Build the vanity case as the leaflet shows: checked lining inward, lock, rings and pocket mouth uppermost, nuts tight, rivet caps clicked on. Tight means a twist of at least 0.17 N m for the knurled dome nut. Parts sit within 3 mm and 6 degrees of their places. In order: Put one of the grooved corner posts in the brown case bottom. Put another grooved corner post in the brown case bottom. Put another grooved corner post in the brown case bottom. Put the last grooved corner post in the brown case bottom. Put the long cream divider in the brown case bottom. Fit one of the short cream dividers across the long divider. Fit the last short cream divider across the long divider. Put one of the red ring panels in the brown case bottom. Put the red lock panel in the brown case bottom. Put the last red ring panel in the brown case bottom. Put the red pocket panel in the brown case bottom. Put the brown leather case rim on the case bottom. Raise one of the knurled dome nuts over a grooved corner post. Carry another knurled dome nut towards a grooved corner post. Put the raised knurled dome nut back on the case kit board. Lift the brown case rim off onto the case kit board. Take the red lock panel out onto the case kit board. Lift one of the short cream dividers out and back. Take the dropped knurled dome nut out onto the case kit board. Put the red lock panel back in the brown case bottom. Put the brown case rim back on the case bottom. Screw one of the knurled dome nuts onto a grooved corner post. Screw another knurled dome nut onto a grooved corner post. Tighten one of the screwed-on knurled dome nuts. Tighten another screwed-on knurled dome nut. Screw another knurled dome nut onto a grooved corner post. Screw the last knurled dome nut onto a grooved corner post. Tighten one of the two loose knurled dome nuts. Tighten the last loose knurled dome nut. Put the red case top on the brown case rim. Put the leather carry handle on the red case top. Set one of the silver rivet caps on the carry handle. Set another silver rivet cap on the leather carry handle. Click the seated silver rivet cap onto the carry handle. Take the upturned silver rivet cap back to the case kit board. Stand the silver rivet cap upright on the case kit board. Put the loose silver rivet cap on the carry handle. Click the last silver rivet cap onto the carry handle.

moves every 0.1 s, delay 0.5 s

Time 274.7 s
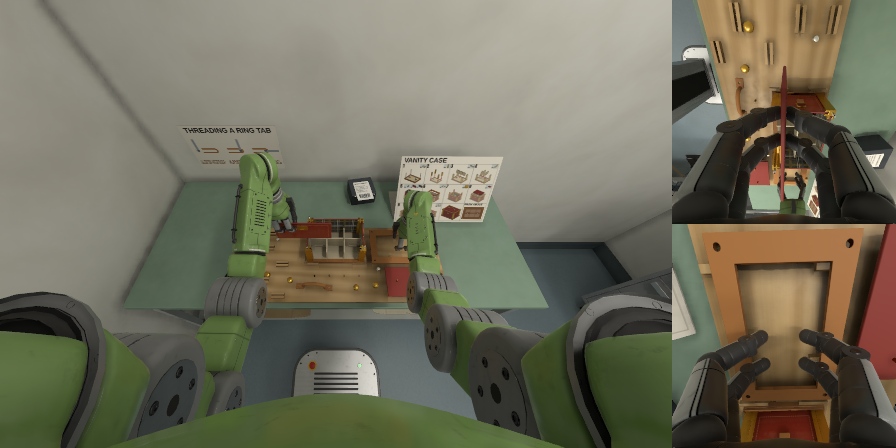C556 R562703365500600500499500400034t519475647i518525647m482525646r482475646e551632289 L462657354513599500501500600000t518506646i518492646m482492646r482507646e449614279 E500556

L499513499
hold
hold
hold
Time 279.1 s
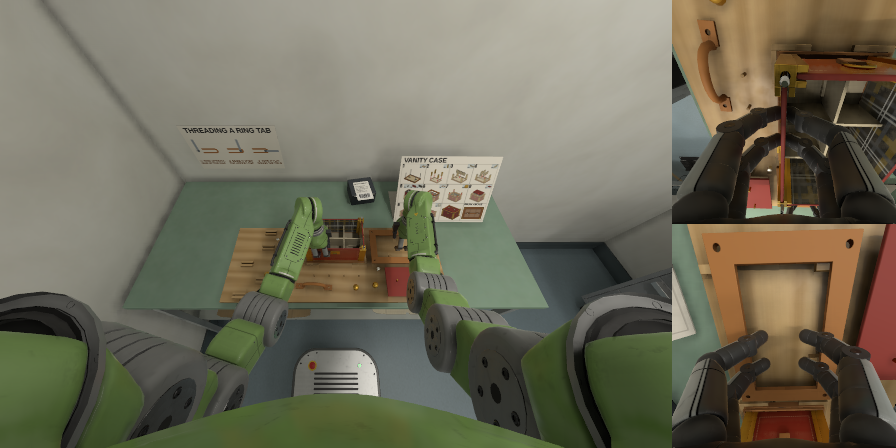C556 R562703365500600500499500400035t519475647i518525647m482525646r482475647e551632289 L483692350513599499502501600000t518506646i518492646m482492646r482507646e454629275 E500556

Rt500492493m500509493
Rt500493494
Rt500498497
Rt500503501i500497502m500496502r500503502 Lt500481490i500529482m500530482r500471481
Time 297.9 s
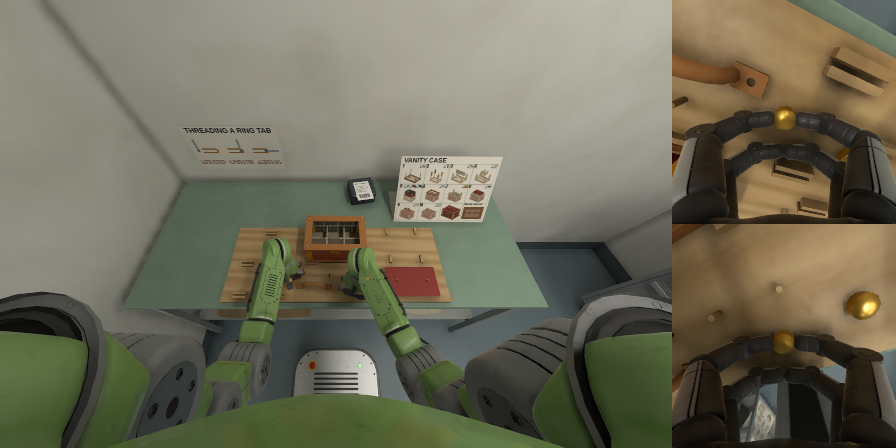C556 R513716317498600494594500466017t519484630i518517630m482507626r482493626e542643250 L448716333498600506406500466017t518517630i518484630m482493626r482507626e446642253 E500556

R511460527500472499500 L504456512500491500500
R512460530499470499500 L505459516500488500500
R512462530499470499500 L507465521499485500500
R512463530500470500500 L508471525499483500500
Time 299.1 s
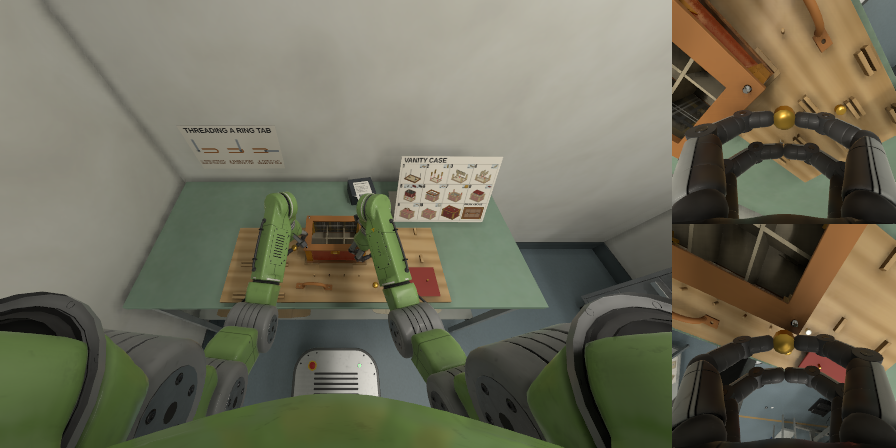C556 R524682343504600494585500553017t519484631i518517630m482507627r482493626e538631272 L455684356495600505438500421017t518516630i518483630m482493627r482507626e449633277 E500556

L510498529501478500500
L506504518502487500500
L502507508502494499500
L500505501
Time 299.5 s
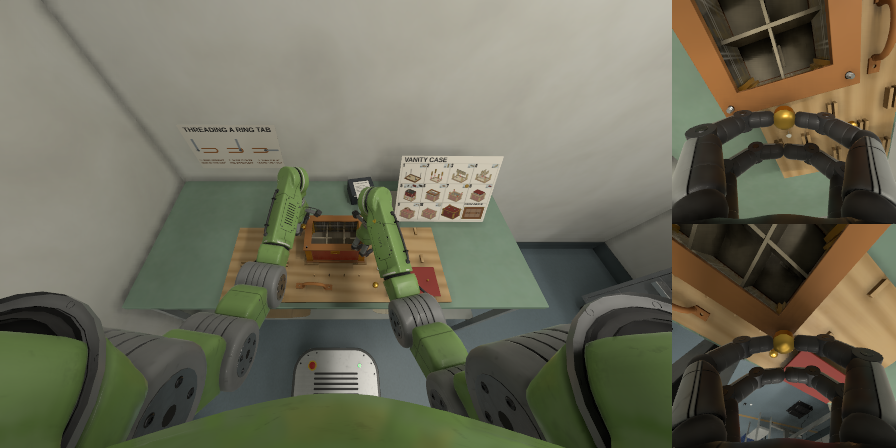C556 R525682346504600494579500562017t519484630i518517630m482508627r482493627e538628274 L460680374493600500480499402017t518516630i518483630m482493627r482507626e454622297 E500556

hold
L500500498501500500500
hold
hold
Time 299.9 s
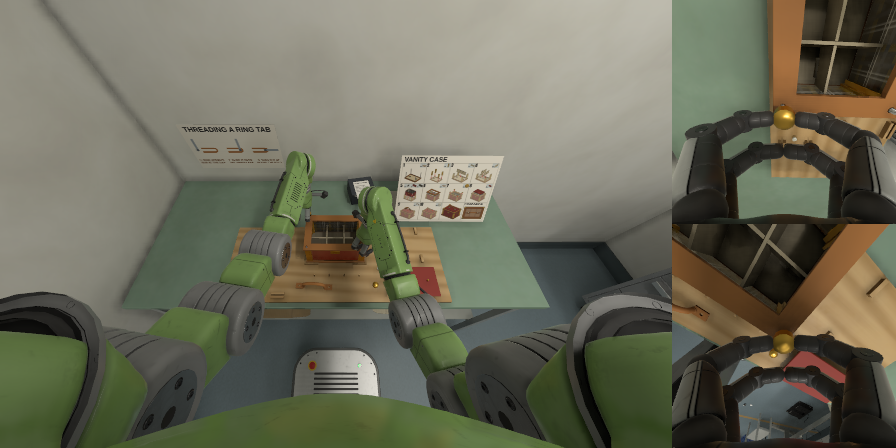C556 R525681346504600494579500561017t519484630i518517630m482508627r482493627e538628274 L463681383493600499502499400017t518516630i518483630m482493627r482507626e456613307 E500556

R500502499 L499502498
R499505499 L499504497
R499506498 L499505497
R500505498 L500504498
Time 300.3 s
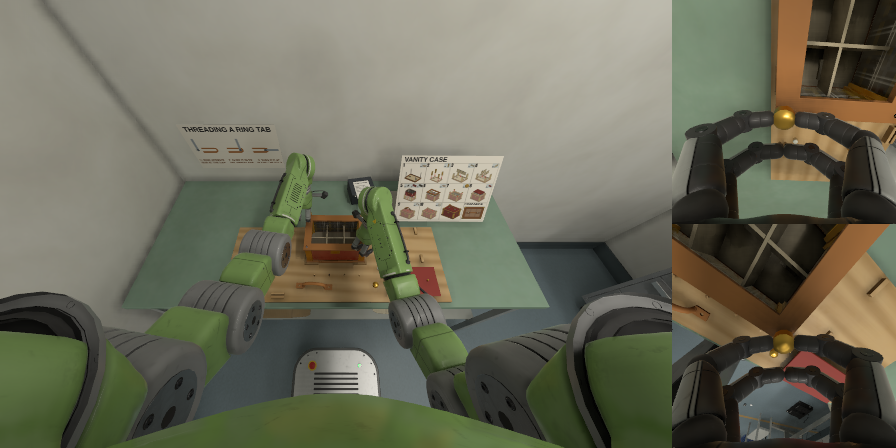C556 R525681346504600494579500561017t519484630i518517630m482508627r482493627e538628274 L464681384493600500503500400017t518516630i518483630m482493627r482507626e456614307 E500556

R500504498 L500504499
R500503499501500500500 L500504499
R500502499
hold
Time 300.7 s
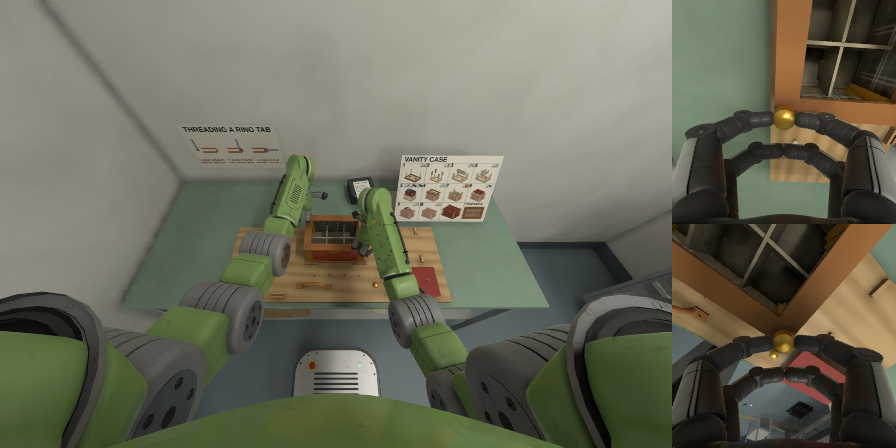C556 R525683346504600494579500561017t519484630i518517630m482508627r482493627e538628274 L463683383493600500503500400017t518516630i518483630m482493627r482507626e455614307 E500556

hold
R497500498500524500500 L500500502500523500500
R493500497500548500500 L501500505500546500500
R491500498500558500500 L503501507500556500500
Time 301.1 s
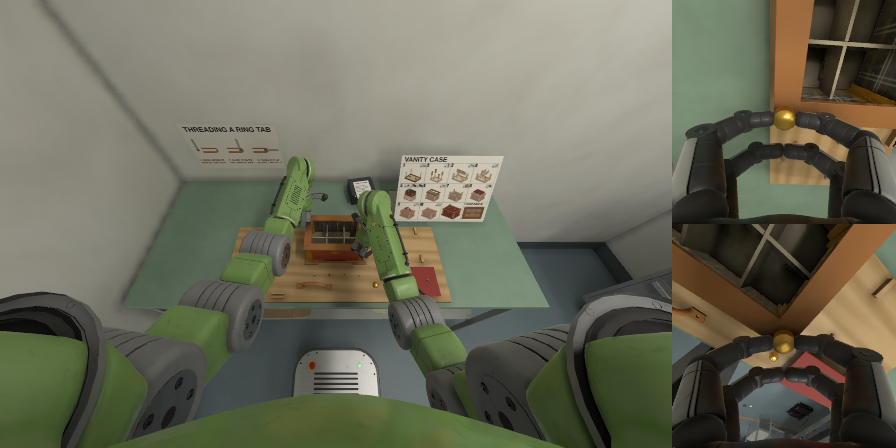C556 R525685346504600495579500561017t519484630i518517630m482508627r482493627e538629274 L463685384493600500503500400017t518516630i518484630m482493627r482507626e456614308 E500556

R491500499500559500500i500489495m500499499r500501499 L505501506500557500500
R491500501500559500500 L506500505501556500500
R492500503500558500500 L507500503501556500500
R493500505500559500500 L507500502500557500500
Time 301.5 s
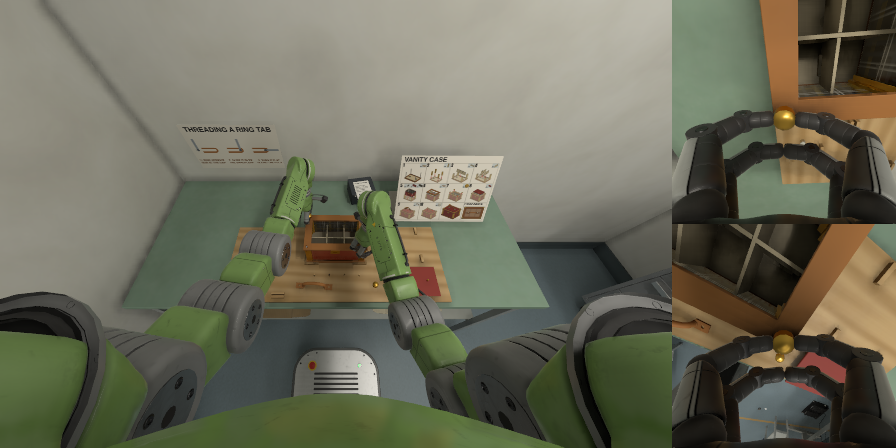C556 R523685345502600494595500532017t519484630i518517630m482508627r482493627e538630274 L463684385494600502471500404017t518516630i518483630m482493627r482507626e456614308 E500556

R494500506500559500500 L508501500500556500500
R496500507500558500500 L508500498501556500500
R497500508500558500500 L508500496501557500500
R499500509500559500500t500507497m500499499r500501499 L507500495500556500500
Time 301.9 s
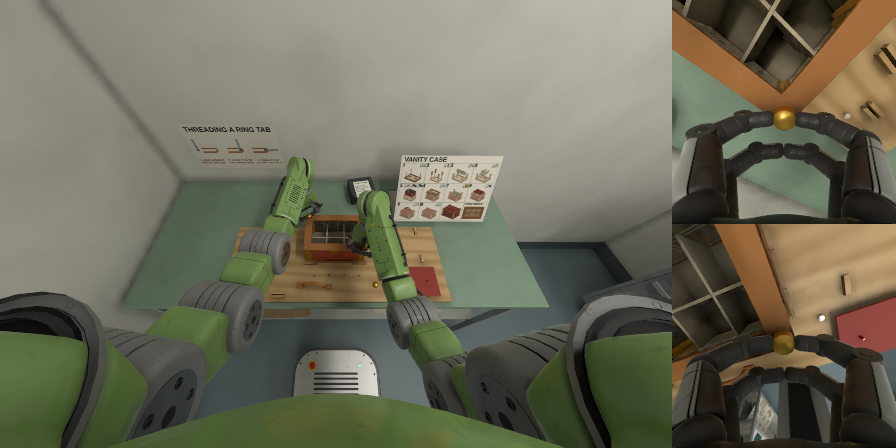C556 R519685346497600494586500448017t519484630i518517630m482507627r482493627e538633274 L466685388497600507409501458017t518516630i518483630m482493627r482507626e456613308 E500556

R501500509500559500500 L506501494500556500500
R504500508500558501500 L505501492500556500500
R505500507501558500500 L503500491500557500500
R507500506500559500500 L502500490500557500500
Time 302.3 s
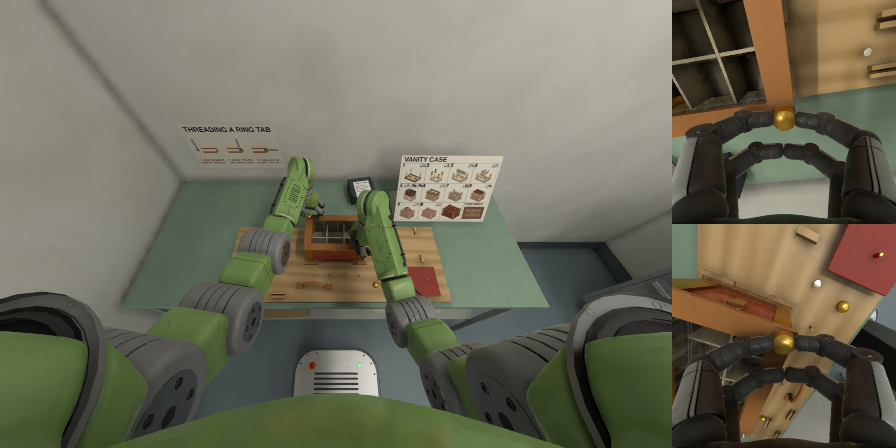C556 R517685349494600499516500401017t519484630i518517630m482507627r482493627e537635275 L470685388503600507408500538017t518516630i518483630m482493627r482507626e456612308 E500556

R508500504500559500500 L500500490500556500500
R508500503500559500500 L498500491500556500500
R509500501500558500500 L496500491500556499500
R509500499500558500500 L495500492500556499500e499490504
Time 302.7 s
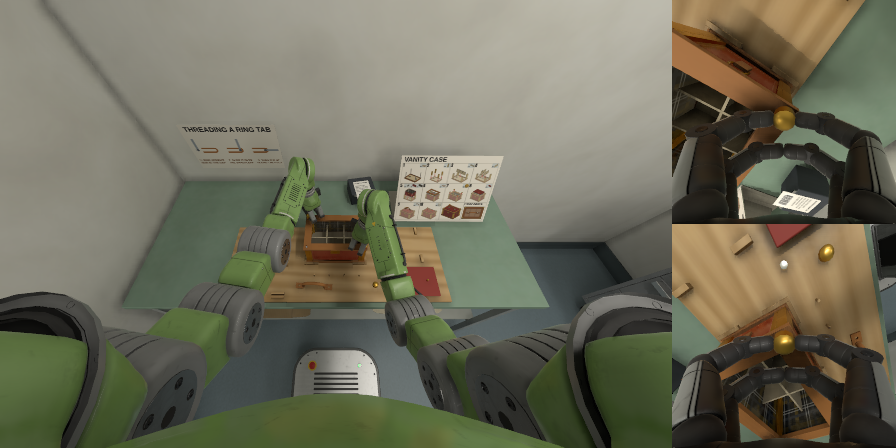C556 R518685353495600504435500424017t519484630i518517630m482507626r482493626e538636276 L472685385507600502467500594017t518516630i518483630m482493627r482507626e456610308 E500556

R509500497500559500500 L493500493500557500500e500488504
R508500495500558500500 L492500494500556500500
R507500494500558500500 L492500496500556500500
R505500492500559499500t500505498 L491500497500556500500e500497502
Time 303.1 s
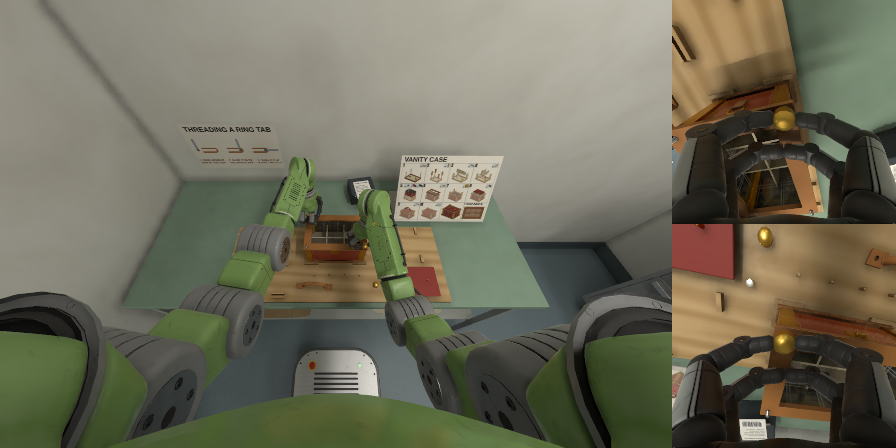C556 R522685354499600506400499500017t519484630i518517630m482507626r482493626e538637276 L472685382506600497547500589017t518516630i518483630m482493627r482507626e456609309 E500556

R503500491500559499500e499502502 L491500499500557500500e500499502
R502500491500559500500 L491500501500557500500e500497503
R500500491500554500500e500500501 L492500502500553500500e500499502
R500500494500534500500e500498500 L495500501500533500500e500502502
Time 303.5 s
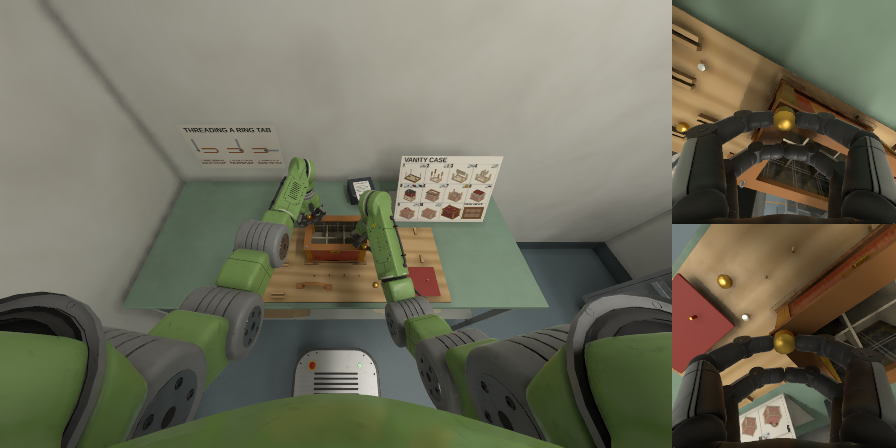C556 R526685353504600505435499576017t519484630i518517630m482507626r482493626e538638276 L469685380502600493597500525017t518516630i518483630m482493627r482507626e456605309 E500556

R500500497500513500500e500497500 L498500500500512500500
R500500499
hold
Rt500505498i500492496 Lt500495498i500509496
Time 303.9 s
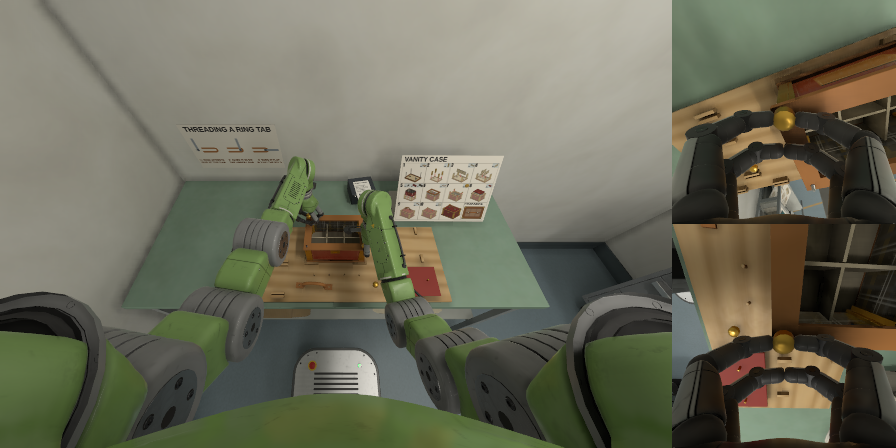C556 R527684349507600499514500599017t519484630i518517630m482507626r482493626e538638275 L466684380496600494584500446017t518516630i518483630m482493627r482507626e456604309 E500556

R500500500500499500500t500502499i500497499 Lt500498499i500503499m500501500r500499500
Rt500499500i500501500m500501500r500499500 L500500499500498501500t500501500i500500501m500499500r500501500
R500499499500498500500t500499500m500502500r500498500 Lt500501500i500499500m500498500r500502500
R500499500500495500500t500498500i500502500m500503500r500497500 L501499499500494500500t500502500i500498500m500497500r500503500
R501499503500478500500t500498500i500502500m500503500r500497500 L503498497500476500500t500502500i500498500m500497500r500503500
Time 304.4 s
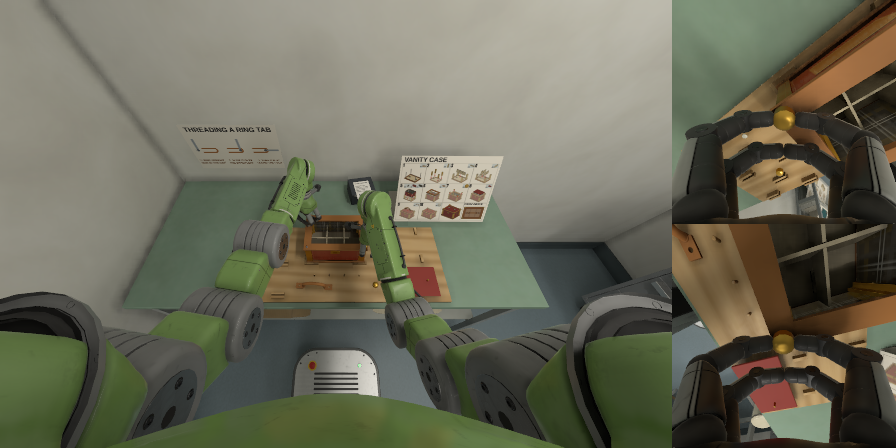C556 R526685348507600499525500597017t519484630i518516630m482507626r482493626e538638275 L465685380496600495578500437017t518516630i518483630m482493627r482507626e456605309 E500556

R500498506500458500500t500495500i500506500m500508501r500492501 L505498496500457500500t500506501i500494500m500492501r500508501
R499498506500448500500t500494500i500505500m500510503r500489503 L507498496500448500500t500505500m500489503r500510503
R497498506501445500500t500496500i500502500m500510503r500490503 L508497498500445500500t500503500i500497500m500490503r500510503
R496498506501444500500t499500500m500507503r500493503 L508497500500444500500t500499500m500493503r500507503
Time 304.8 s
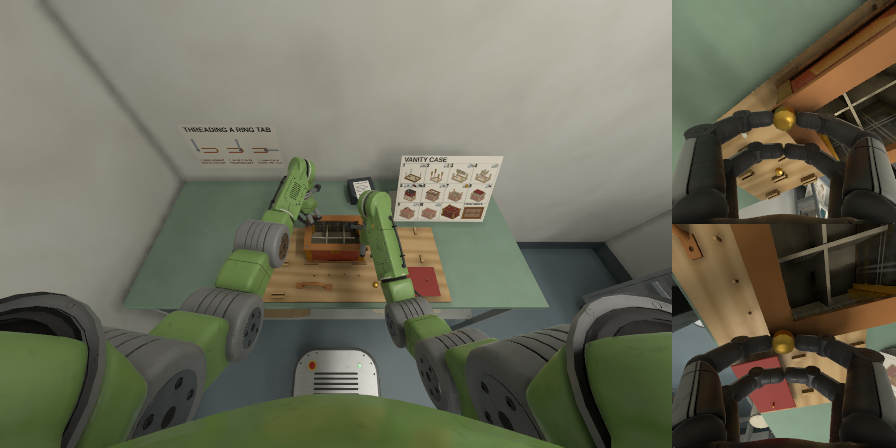C556 R526685348506600499523500597020t519482631i518518630m482508626r482492626e538638275 L465685380495600495579500439020t518518630i518482631m482492627r482508626e456606309 E500556

R494498506500444500500t500502500r500496502 L508498501500443500500t500499500i500501500
R493498504500445500500m500502501 L507499502500444500500t500499500m500498501r500502501
R493498503500445500500 L506499504500444500500
R492499501500445500500 L505499506500444500500
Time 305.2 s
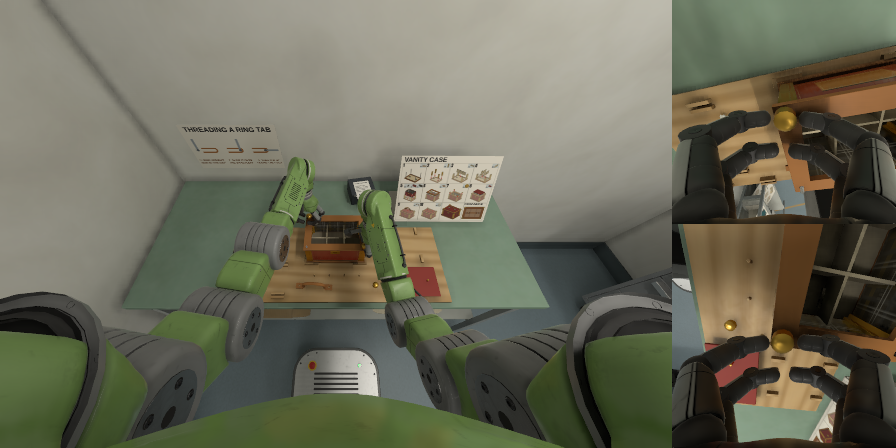C556 R526685351506600502463500593031t519476631i518523630m482516628r482484628e538637275 L468685379500600493600500497030t518523631i518477631m482483628r482516628e456608308 E500556

R491499499500444500500 L504499506500443500500r500501500
R492499496500444500500 L502498506500443500500
R492499495500444500500 L500499506500444500500
R493499494500445500500 L498499507501444500500
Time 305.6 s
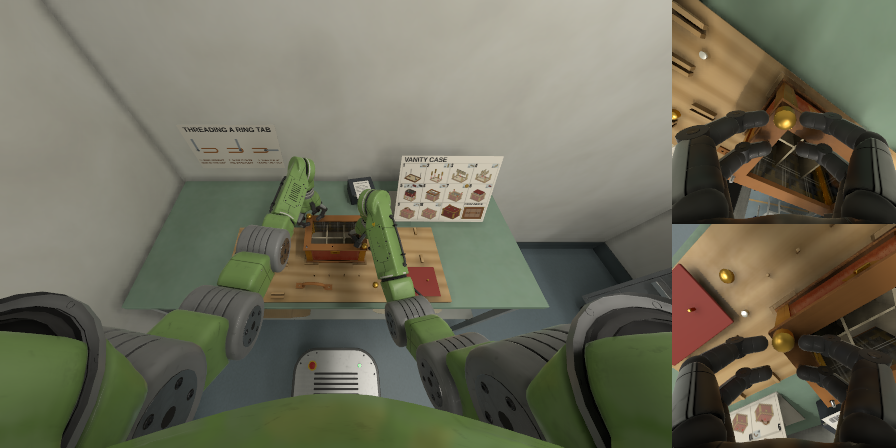C556 R523684354502600506407500536029t519477631i518522630m482521630r482478630e538636275 L471684380505600495570500571029t518523631i518477631m482479631r482521630e456611308 E500556

R494499493500444500500 L496499507501444500500
R496499492500444500500e500499501 L495499505500444500500
R497499491500445500500e500499501 L494499504500444500500
R499500490500444500500e500498500 L493499503500443500500
